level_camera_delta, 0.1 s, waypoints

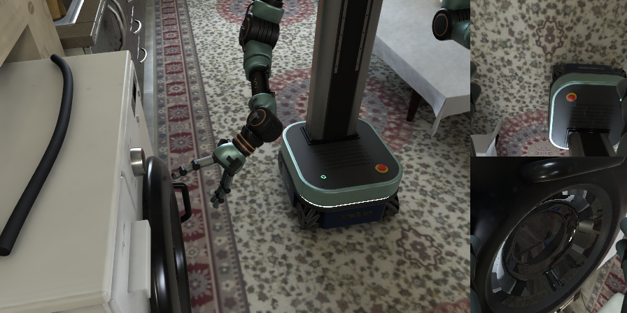R -121 702 688, -74 58 -33, 58 81 12, 126, tips 0 -75 146, 12 74 147, -12 74 147. L 700 645 844, 0 100 0, -99 0 -16, 126, tips 0 75 145, 12 -74 147, -12 -74 147. Camera 1303, -2 66 75, 100 4 0

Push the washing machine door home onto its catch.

R495501499500500500500t500500500i500500500m500500500 L500500500500500500500
